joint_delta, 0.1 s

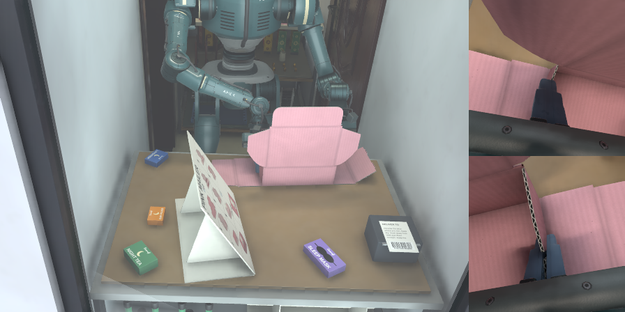R joints 69 7 -104 79 40 -67 89, 520 20 830, 50 0 -87, -1 -100 0, 3. L joints 24 19 -12 96 18 -89 14, 553 264 896, 46 0 -89, 1 -100 1, 0. Torso joints 455. Base. Camera 1785 -225 1769, -82 10 -57, 10 99 4

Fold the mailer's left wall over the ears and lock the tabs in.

R485503491487488525501515 L500498497482500507497501 T498 B500500500
